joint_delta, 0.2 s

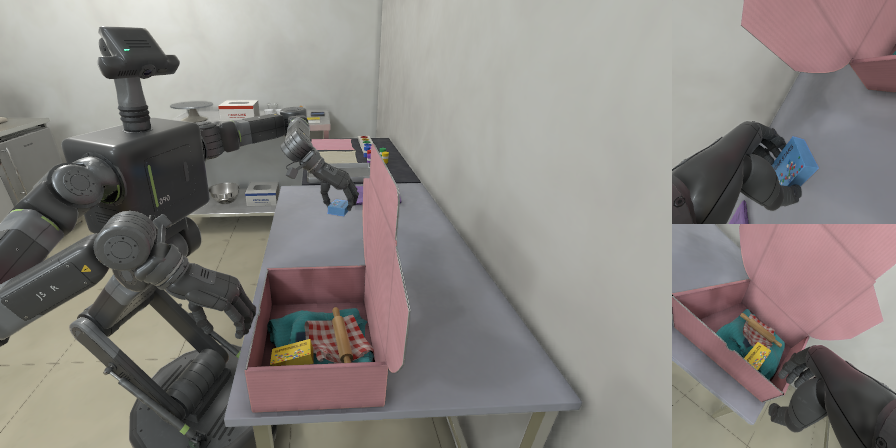R joints 34 68 -16 122 76 -77 10, 418 -297 188, 1 1 -100, 87 49 1, 39, tips 15 20 124, 21 73 125, 4 74 125, -12 74 121, -27 76 109. L joints 98 62 -95 129 48 -85 67, 449 265 182, 8 25 -97, -100 -1 -8, 48, tips 15 -13 125, 21 -77 126, 4 -77 125, -12 -72 122, -28 -91 109. Torso joints 282. Base. Camera 762 -684 635, -29 84 -46, 95 32 0

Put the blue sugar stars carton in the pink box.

R499500501499501501499499t500500500m500500500r500501501 L500499500500500499500485t501489499i500506499m500505499r500500500l500500500 B492444537
